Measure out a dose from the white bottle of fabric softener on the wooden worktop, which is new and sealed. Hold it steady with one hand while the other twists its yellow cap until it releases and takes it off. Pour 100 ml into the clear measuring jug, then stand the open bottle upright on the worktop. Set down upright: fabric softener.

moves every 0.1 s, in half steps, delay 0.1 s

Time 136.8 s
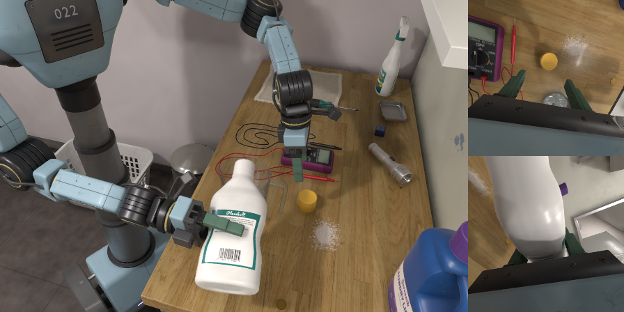C543 R499636342594504467497402481059e379632389 L538648403518597485476489404078e513583483

hold
hold
hold
hold
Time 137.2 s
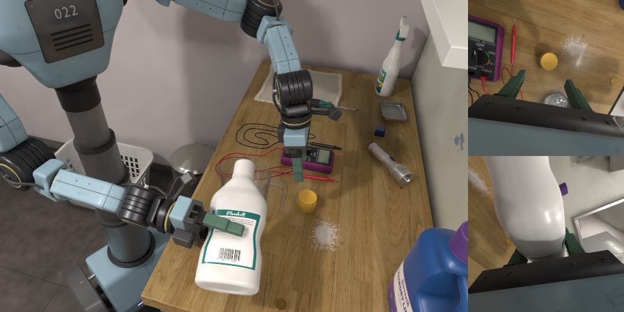C543 R499636342594504467497402481059e379632389 L538648403518597485476489404078e513583483

hold
hold
hold
hold
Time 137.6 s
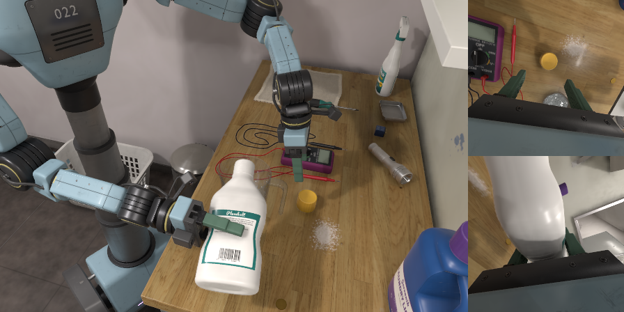C543 R499636342594504467497402481059e379632389 L538648403518597485476489404078e513583483

hold
hold
hold
hold
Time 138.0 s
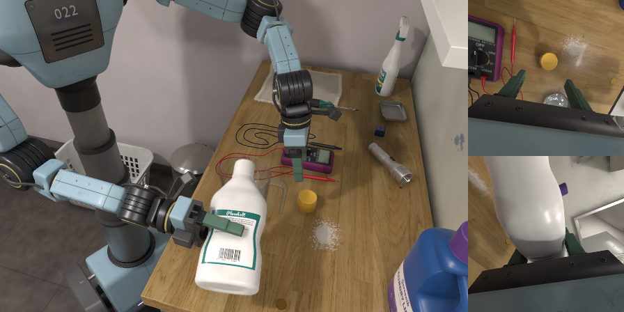C543 R499636342594504467497402481059e379632389 L538648403518597485476489404078e513583483

hold
hold
hold
hold
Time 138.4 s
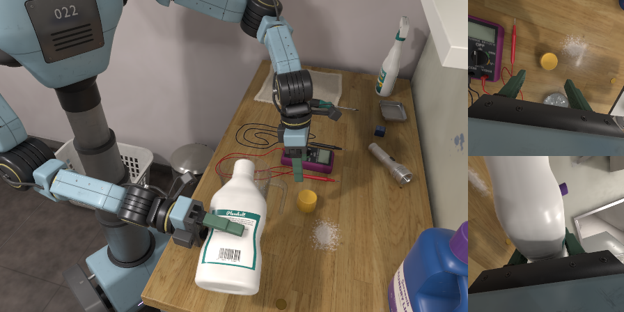C543 R499636342594504467497402481059e379632389 L538648403518597485476489404078e513583483

hold
R499494502498500501500
hold
R500492500498500499500
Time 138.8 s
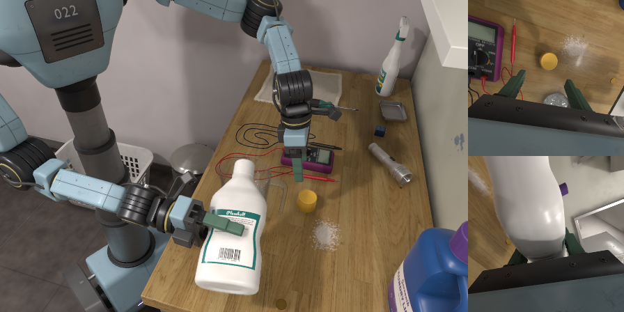C543 R499636342594504467498402481059e379632390 L538648403518597485476489404078e513583483

hold
hold
hold
hold
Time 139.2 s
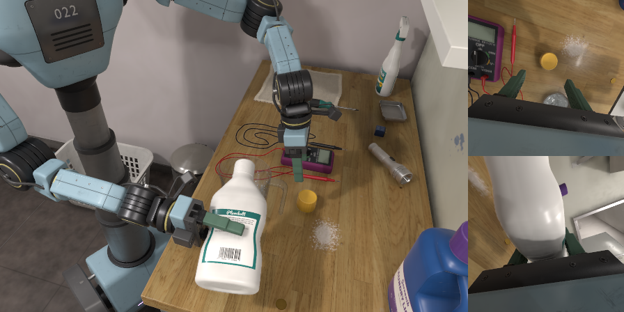C543 R499636342594504467498402482059e379632389 L538648403518597485476489404078e513583483

hold
hold
hold
hold
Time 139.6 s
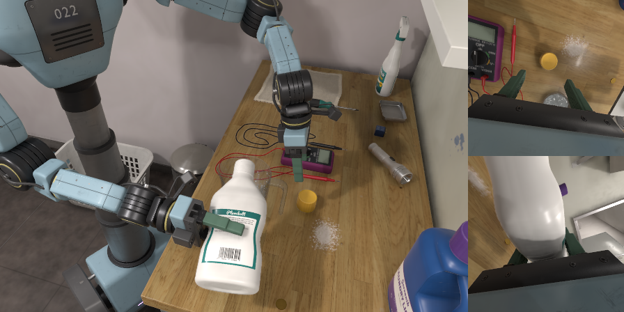C543 R499636342594504467498402482059e379632389 L538648403518597485476489404078e513583483

R499498502
R499508502510500497500
R499518504522500497500
R500520506526500496500
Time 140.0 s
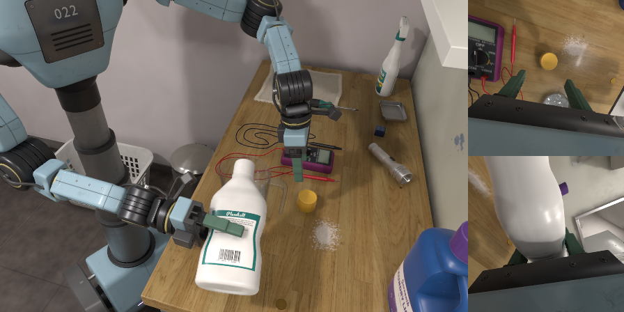C543 R499638342594505467497403476059e379632389 L538648403518597485476489404078e513583483

R500516508522500496500
R500508506511500497500
R499500502504500499500
hold
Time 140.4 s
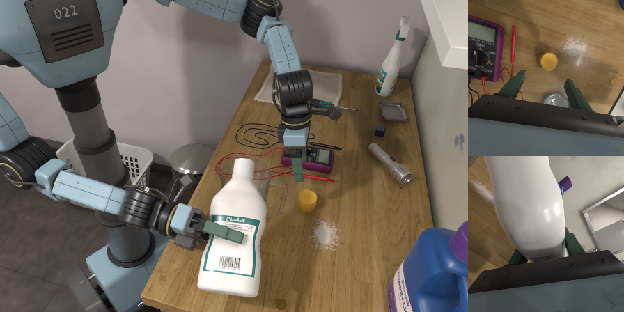C543 R499641343595508468495407463059e379632390 L538648403518597485476489404078e513583483

hold
R501494502
hold
hold
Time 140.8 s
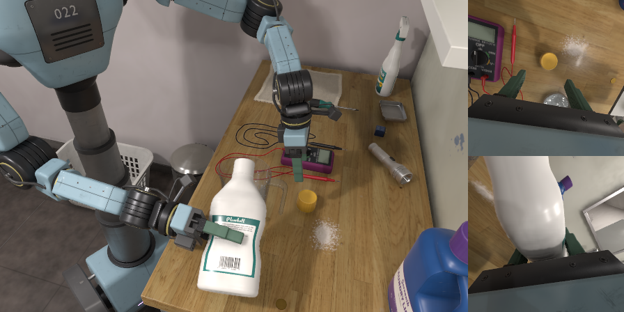C543 R500641343594508468495407463059e379632391 L538648403518597485476489404078e513583483

hold
hold
hold
hold
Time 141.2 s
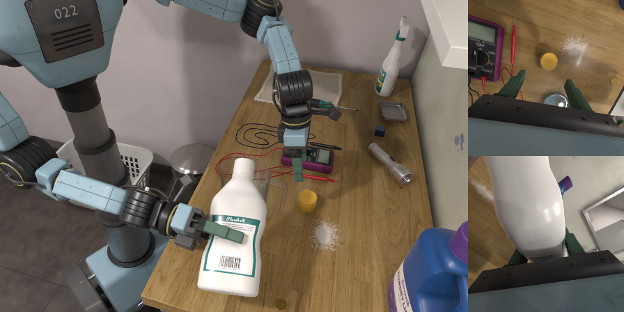C543 R500641343594508468495407463059e379632391 L538648403518597485476489404078e513583483

hold
hold
hold
hold
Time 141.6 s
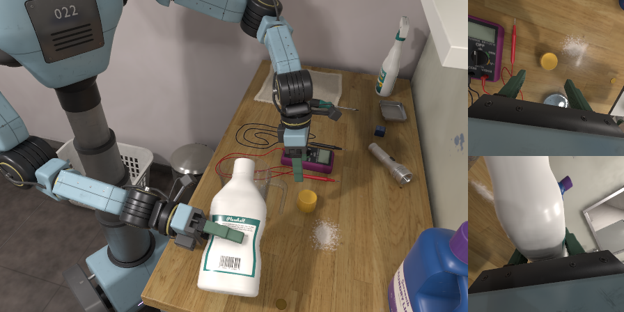C543 R500641343595508468495407463059e379632391 L538648403518597485476489404078e513583483

hold
R499500504508500498500
R500504508516500497500e505500515
R501506510524500497500e509500522
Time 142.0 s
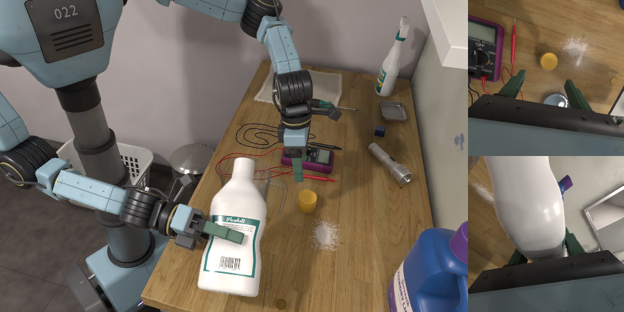C543 R500642344595509469495409458059e379632391 L538648403518597485476489404078e513583483

R501502510528500496500e509500522
R499498511532500495500e511500524
R498494509534500494500e512500526
R498492509534496496500e513498521
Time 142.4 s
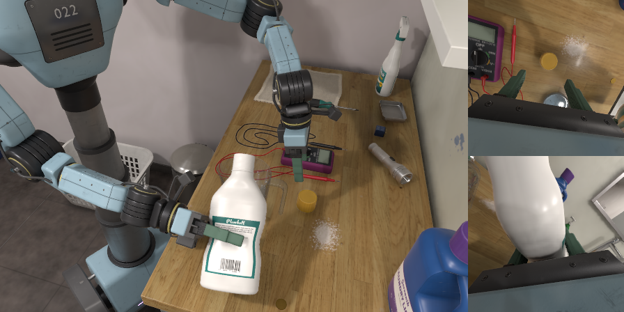C543 R500643346595513471492422438059e381632396 L538648403518597485476489404078e513583483

R497494511533494498500e510498512
R495494512531490499500e498500494
R494494514529486500500e491502478
R491494513530484501500e491500469
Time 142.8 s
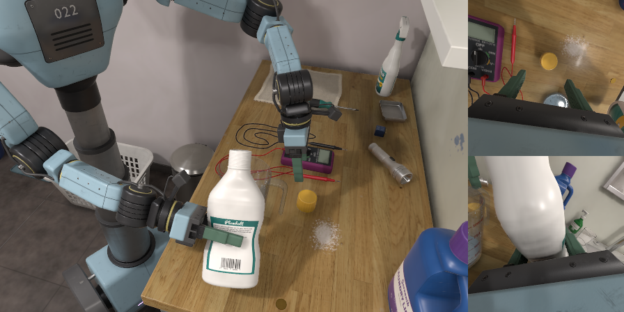C543 R499643348596519481496441420059e383632398 L538648403518597485476489404078e513583483

R489496514528480504500e493498471
R490498516528480502500
R490498516528480502500
R488496516526480505500
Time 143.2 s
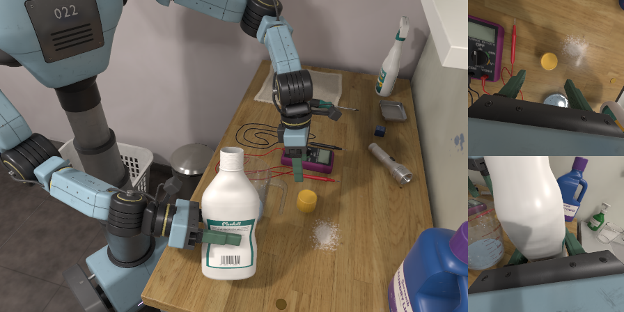C543 R497643352597523501510461409059e381632392 L538648403518597485476489404078e513583483

R488496514526480505500
R488496514528478502500
R488498514528480502500
R489504512526482503500
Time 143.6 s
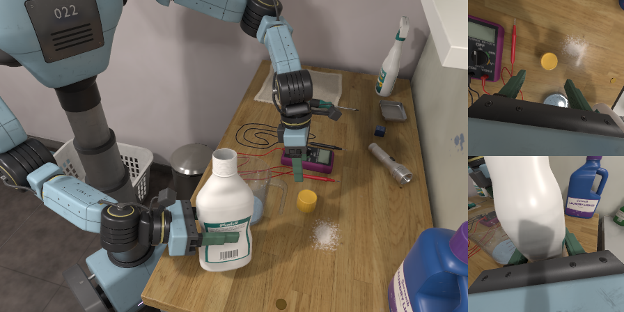C543 R495643355595524522526482405059e381630386 L538648403518597485476489404078e513583483

R489514514524482503500
R490528509517486501500
R493540506511492501500
R497536503506496500500
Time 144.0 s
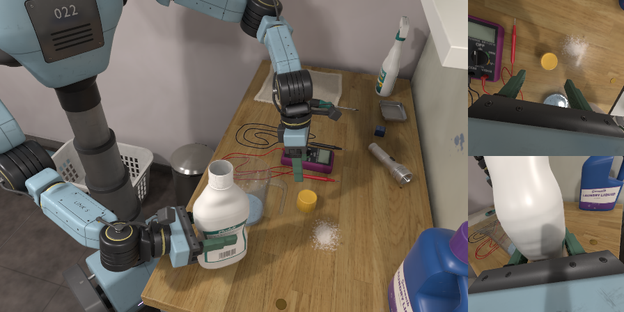C543 R493648357591521536538497407059e383627382 L538648403518597485476489404078e513583483

R499526502
R498512501
hold
hold
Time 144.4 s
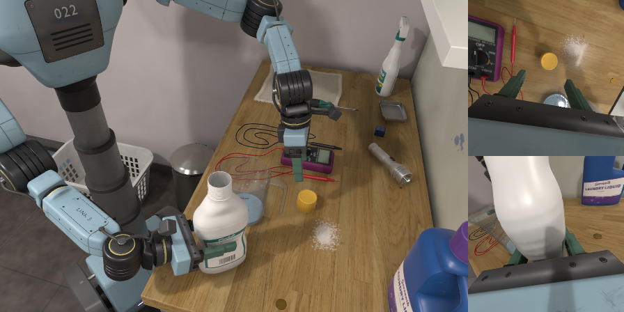C543 R492653357590520538539499408059e384626381 L538648403518597485476489404078e513583483

R501504502501500502540
R501504502501500502540
R498504501501500502540
R498504501501500502530
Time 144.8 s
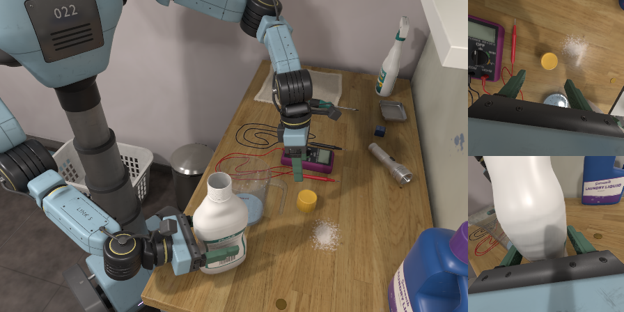C543 R493653358590520538539500408088e385626381 L538648403518597485476489404078e513583483

hold
hold
R496500499
R481492491
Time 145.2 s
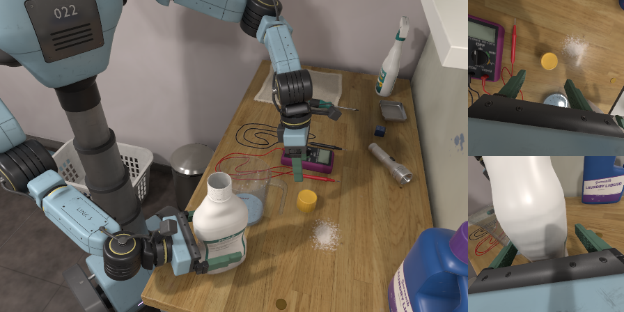C543 R492653358590521538539500408110e385626381 L538648403518597485476489404078e513583483

R461484482e470516503
R442480476e457522503
R436476474
R437476473
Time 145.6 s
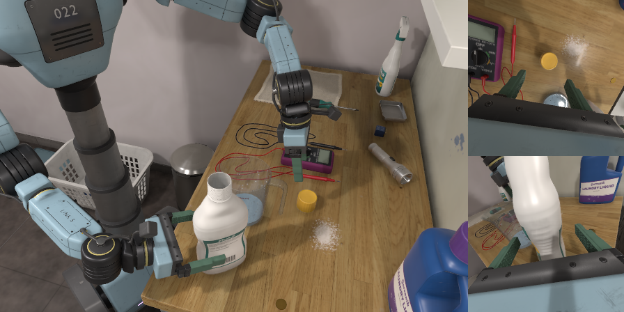C543 R483650353590521537538500408110e378629381 L538648403518597485476489404078e513583483

R442478476
R452482481
R464486486
R481492493
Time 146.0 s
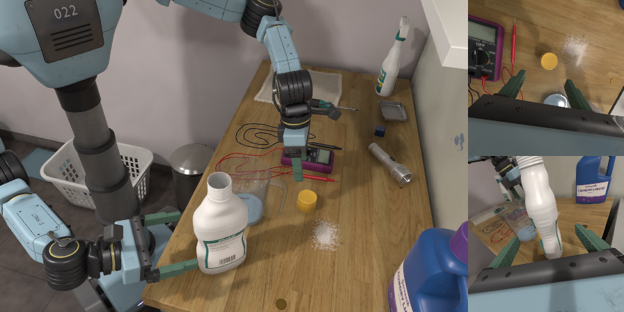C543 R471645349590521537538500408110e368632380 L538648403518597485476489404078e513583483

R495498497
hold
hold
hold
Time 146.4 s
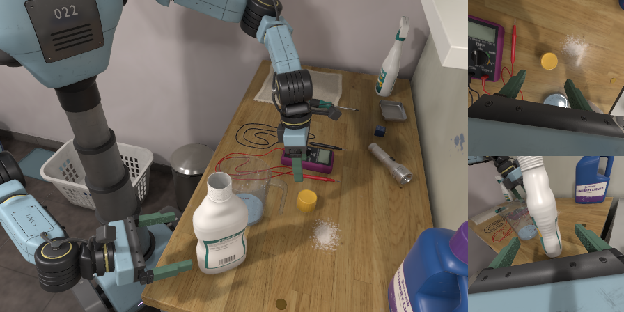C543 R469645348590521538538500408110e366633379 L538648403518597485476489404078e513583483

hold
hold
R502500499
hold
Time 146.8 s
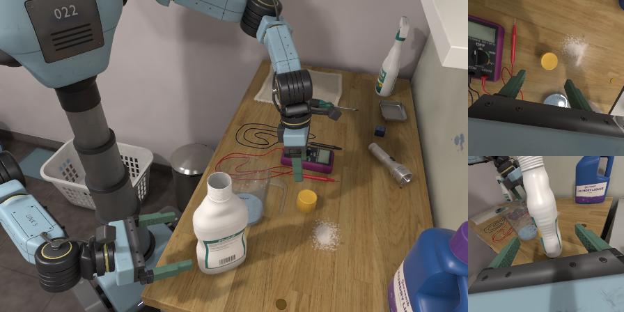C543 R470645348590521538538500408110e366633379 L538648403518597485476489404078e513583483

hold
hold
hold
hold
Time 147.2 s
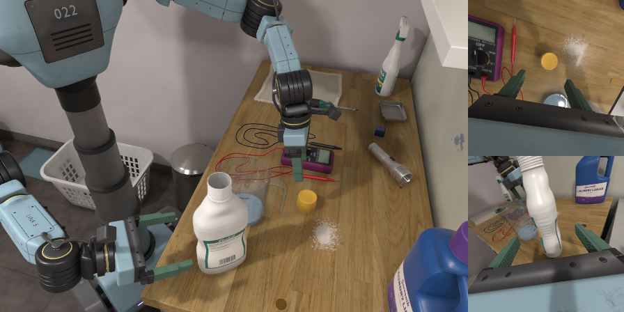C543 R470645348590521538538500408110e366633379 L538648403518597485476489404078e513583483

hold
hold
hold
hold
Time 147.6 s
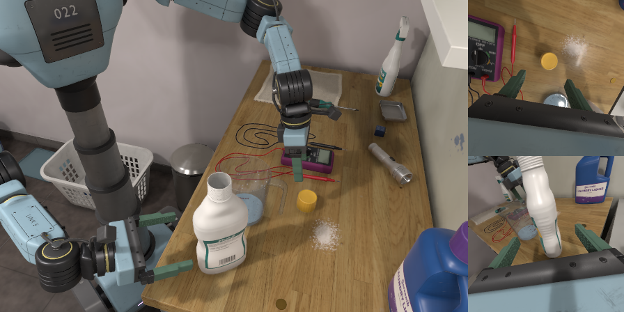C543 R470645348590521538538500408110e366633379 L538648403518597485476489404078e513583483

hold
hold
hold
hold
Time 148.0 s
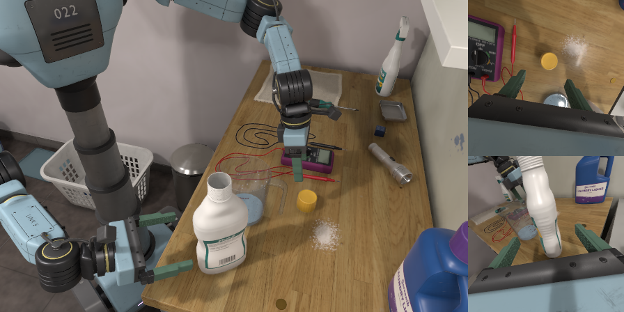C543 R470645348590521538538500408110e366633379 L538648403518597485476489404078e513583483

hold
hold
hold
hold
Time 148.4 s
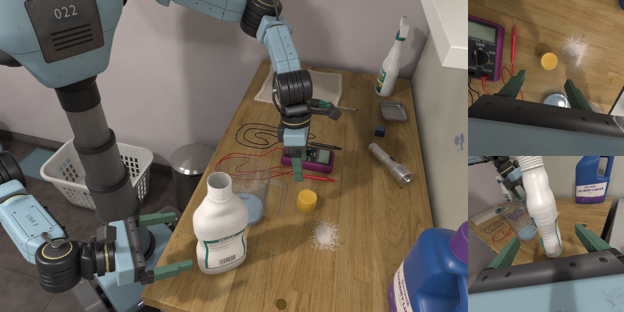C543 R470645348590521538538500408110e366633379 L538648403518597485476489404078e513583483

done
